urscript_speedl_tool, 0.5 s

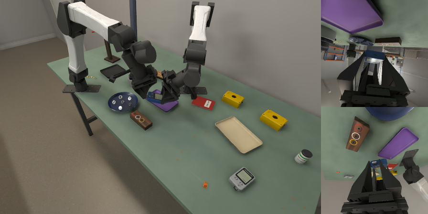R -66 456 564, 43 90 0, 2 -1 100, 24. L 19 483 573, -81 59 0, 2 2 -100, 49. Camera 1371, 1 68 73, 100 -2 0

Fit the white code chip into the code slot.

speedl(in_tool([0.014, -0.002, -0.001, 0.00, -0.02, -0.03]), a=5) # right
rq_move(174) # right
speedl(in_tool([0.000, 0.000, 0.000, 0.00, 0.00, 0.00]), a=5) # left
rq_move(122) # left
